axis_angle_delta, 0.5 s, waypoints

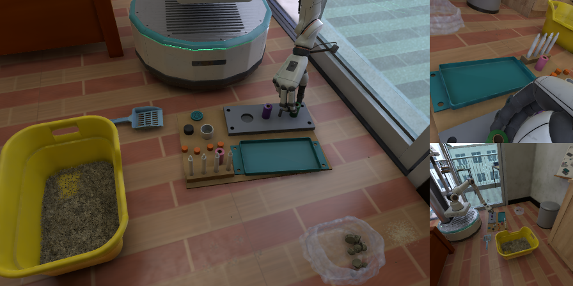R 489 331 83, 18 23 -96, 63 -77 -7, 25, tips 21 44 176, 34 91 178, 9 89 177, -14 61 80, -31 59 72. Base. Camera 1289 -137 895, -61 11 -78, 14 99 4

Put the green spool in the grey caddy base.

position: 0.0 0.0 0.0; gripper: 3.0; thumb: 0.0 -0.3 0.0; index: 0.0 0.4 0.0; middle: 0.0 0.3 0.0; ring: -0.1 0.0 0.0; little: 0.1 0.0 0.0
base: 0.0 0.0 0.0
